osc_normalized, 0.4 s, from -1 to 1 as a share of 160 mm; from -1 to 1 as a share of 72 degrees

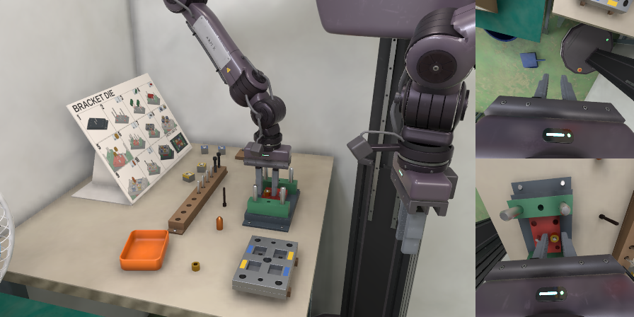R 82 -257 51, 0 0 -100, 38 -92 0, 26. L 299 139 186, 1 0 -100, -86 -50 0, 24. Camera 841 251 531, -72 -57 -39, -62 79 -1

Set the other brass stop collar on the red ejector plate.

[0.008, -0.001, 0.166, 0.000, 0.000, 0.000, 0.52, 0.000, 0.000, 0.000, 0.000, 0.000, 0.000, 0.56]
